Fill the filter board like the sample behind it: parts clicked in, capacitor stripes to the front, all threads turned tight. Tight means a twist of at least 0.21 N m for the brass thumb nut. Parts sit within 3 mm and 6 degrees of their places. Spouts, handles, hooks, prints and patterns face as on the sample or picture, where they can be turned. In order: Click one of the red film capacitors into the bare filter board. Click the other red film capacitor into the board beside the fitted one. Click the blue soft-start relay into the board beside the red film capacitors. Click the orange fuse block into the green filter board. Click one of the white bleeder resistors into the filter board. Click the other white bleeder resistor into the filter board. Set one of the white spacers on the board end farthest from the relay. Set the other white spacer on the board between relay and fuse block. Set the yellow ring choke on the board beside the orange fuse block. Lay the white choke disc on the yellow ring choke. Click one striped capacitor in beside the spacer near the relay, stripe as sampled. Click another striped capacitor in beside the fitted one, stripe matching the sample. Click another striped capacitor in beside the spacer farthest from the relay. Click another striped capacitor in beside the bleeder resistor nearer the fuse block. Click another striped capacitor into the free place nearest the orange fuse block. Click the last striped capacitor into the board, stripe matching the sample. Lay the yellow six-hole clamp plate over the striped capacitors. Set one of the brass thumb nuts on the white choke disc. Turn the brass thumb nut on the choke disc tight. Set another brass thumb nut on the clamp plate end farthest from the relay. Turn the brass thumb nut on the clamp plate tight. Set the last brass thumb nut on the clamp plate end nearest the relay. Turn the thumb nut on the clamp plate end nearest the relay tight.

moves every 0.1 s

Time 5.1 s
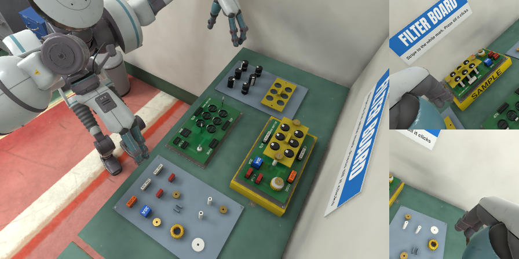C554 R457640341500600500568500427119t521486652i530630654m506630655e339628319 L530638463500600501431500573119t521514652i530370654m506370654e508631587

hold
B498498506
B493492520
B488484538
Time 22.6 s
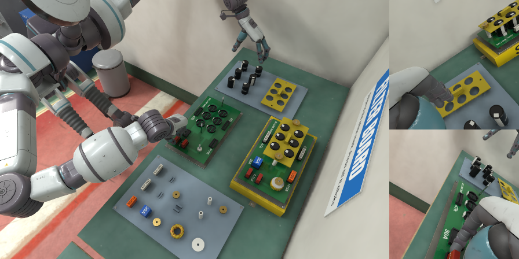C554 R485715393502600500562499579011t520537652i524580654m509556578e375676314 L566683492500600500416500554119t521514652i530370654m506370654e477620599

R500502500
R500502500
R500502500
hold
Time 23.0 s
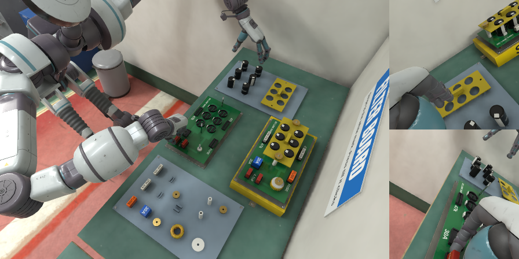C554 R485714393501600500562499579011t521537652i524580654m509556578e375675314 L566683492500600500416500554119t521514652i530370654m506370654e477620599

hold
R500501500499500501500t504532488i505468487
R500500500t501511497i501488497
Rt500499500i501500500
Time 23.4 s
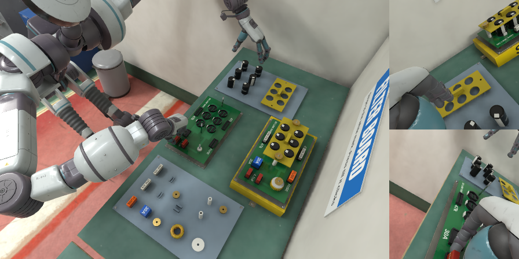C554 R485714393501600499562500579012t520536652i524580654m509556578e375675314 L566683492500600500416500554119t521514652i530370654m506370654e477620599

R500500500500500500500i500501500
hold
R500499500t501500500i500500499
R500491500t500498500i500502500
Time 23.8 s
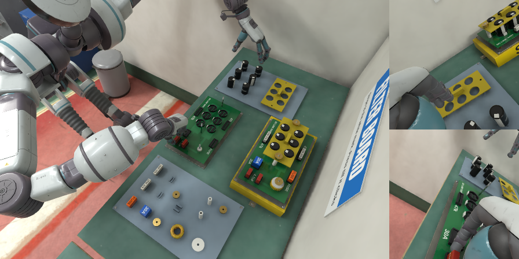C554 R485714393501600500562500579015t520534653i524583654m509556578e375675314 L566683492500600500416500554119t521514652i530370654m506370654e477620599

R500482500500500499500t501492500i499507500m500499504
R500475500t501488500i498512500m500498509
R500473500t501492500i498508500m500499510
R501482500i499503500m500499509
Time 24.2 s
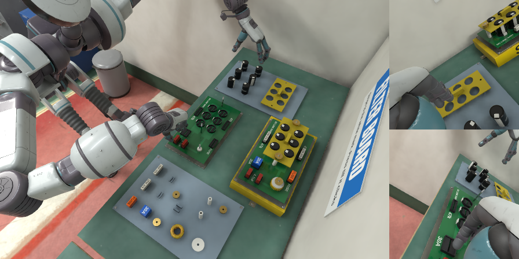C554 R485706393502600500562499579027t521525653i522592654m509554585e376671314 L566683492500600500416500554119t521514652i530370654m506370654e477620599

R500494500i500499500m500500506
hold
hold
Rt500500501
Rt500496502i501505502m499500506
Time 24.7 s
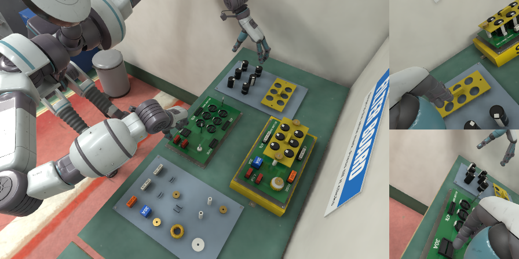C554 R485703393502600500562499579029t521524653i522592654m509554592e376671314 L566683492500600500416500554119t521514652i530370654m506370654e477620599

Rt500485502i503518502m498503525
Rt500473500i506525501m498529550
Rt500469498i508529498m499567553
Rt500477497i505517498m502564533
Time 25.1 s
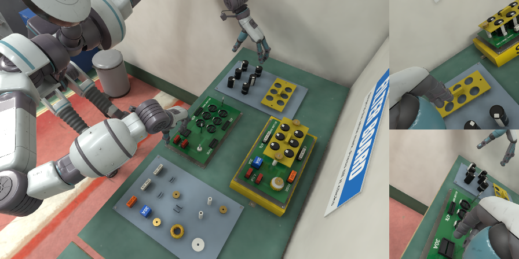C554 R485703393501600500562499579083t521498654i528620656m507583645e376671314 L566683492500600500416500554119t521514652i530370654m506370654e477620599

Ri506510498m502545510
Rm502520500
hold
R500499499501501500500t500502500i501499500m500498499
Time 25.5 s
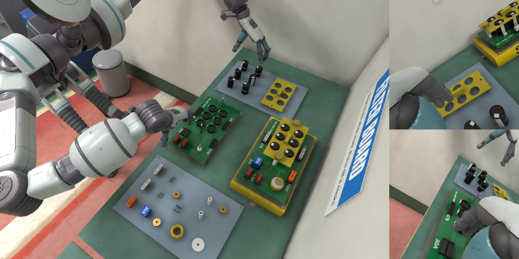C554 R485703393502600500562499579119t521486652i534628654m509630655e376671314 L566683492500600500416500554119t521514652i530370654m506370654e477620599

R498493492500506500500t500505501i500495500m500492500e491492497
R494487484499511500500t500508501i500492500m500489500e482487494
R491486477500514500500t500509501i500494499m500489500e476488493
R490492472500516500500t500510500i500496498m500489500
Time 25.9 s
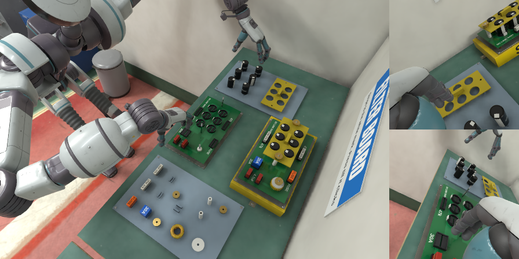C554 R483699387501600499572500569103t521495653i533617656m509618654e370667312 L566683492500600500416500554119t521514652i530370654m506370654e477620599

R491495470500516500500t500510500i500495499m500489500
R491496470500516500500t500511500i500493499m500489500
R490498470500516500500t500511500i500490500m500489500
R489498470500516500500t500511500i500490500m500489500
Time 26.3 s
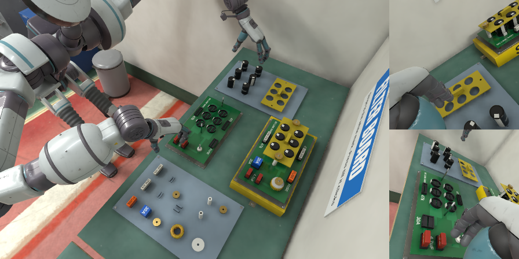C554 R479697374501600499587499550078t521508653i533609654m509604654e358665309 L566683492500600500416500554119t521514652i530370654m506370654e477620599

R489499469500516501500t500511500i500489500m500489500e474494497
R490499469500516501500t500511500i500489500m500494500e476493498
R490500470500516500500t500510500i500489500m500495500e477495499
R490500470499516500500t500501500i500498500
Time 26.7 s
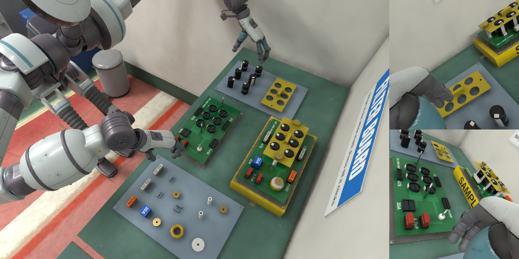C554 R475697360500600500596500527053t521521653i533595655m509594654e347663308 L566683492500600500416500554119t521514652i530370654m506370654e477620599

R489500470499516500500t501515498i500492499m500489498
R490499470500515500500t500499500i500498500m500498500
R490500470500515500500t500501500i500497500
R490501470500516500500
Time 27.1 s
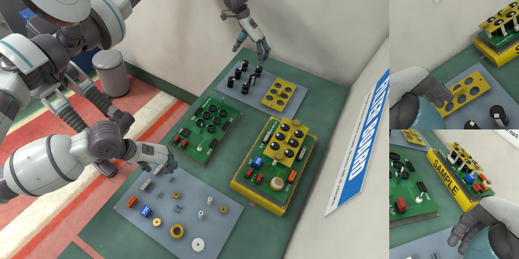C554 R470696347500600500600500504045t521525653i533591654m509589654e338663308 L566683492500600500416500554119t521514652i530370654m506370654e477620599

R490502470499516500500e483496501
R490503470499516500500e484495501
R490503470500516500500
R490505470500516501500
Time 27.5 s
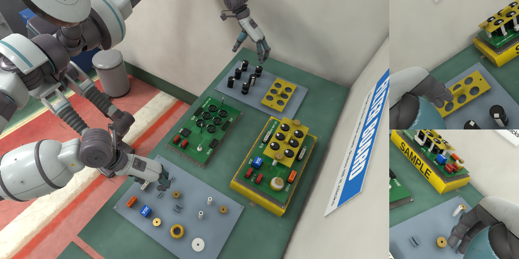C554 R466698334500600500598500479045t521525653i533591654m509590654e331662308 L566683492500600500416500554119t521514652i530370654m506370654e477620599

R490507471499516501500
R490510472499516500500
R491514475500516500500
R493518479500515500500
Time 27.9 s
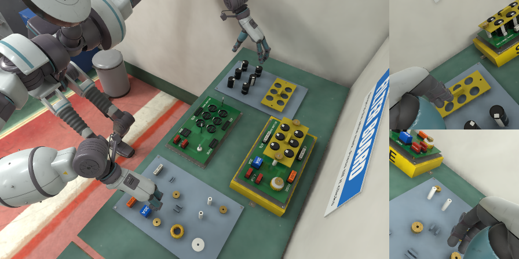C554 R462702322500600501590500456045t521525653i533591654m509590654e326663309 L566683492500600500416500554119t521514652i530370654m506370654e477620599

R496521487499511500500
R499519495499507500500
R500511499
R500503500
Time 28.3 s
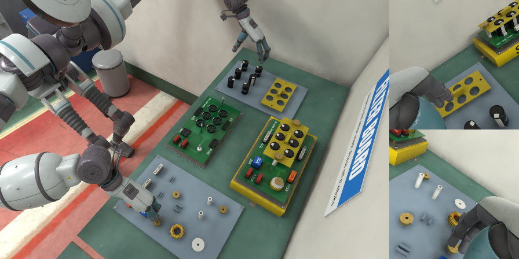C554 R461709318500600500584500446045t521525653i533591654m509590654e326665309 L566683492500600500416500554119t521514652i530370654m506370654e477620599

hold
hold
R500507500i500499500m500499500e498498500
R499514500t500504500i500496500m500495500
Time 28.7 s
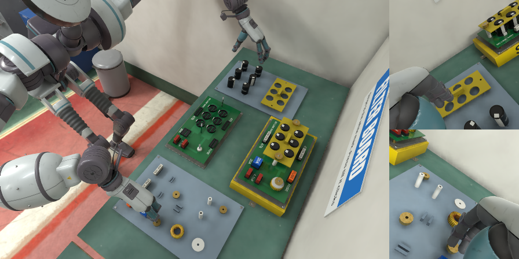C554 R461710318500600500584500446045t521525653i533590654m509590654e326665309 L566683492500600500416500554119t521514652i530370654m506370654e477620599

R499516500
R500514500t500504500i500496500m500495500
R500510500t500503500i500496500m500495500
R500506501t500503500i500496500m500495500
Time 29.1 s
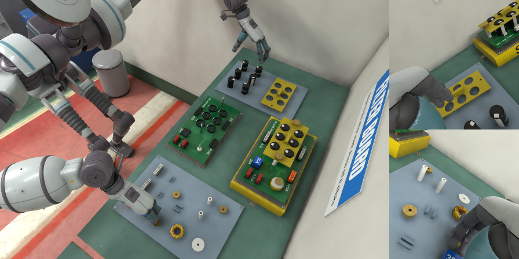C554 R461716318500600500584500446035t522529653i533585654m509584654e325666309 L566683492500600500416500554119t521514652i530370654m506370654e477620599

R500503500t500504500i500496500m500495500
R500501500t500504500i500496500m500495500
R500500500t500504500i500496500m500501500
Rt500504500i500496500m500501500
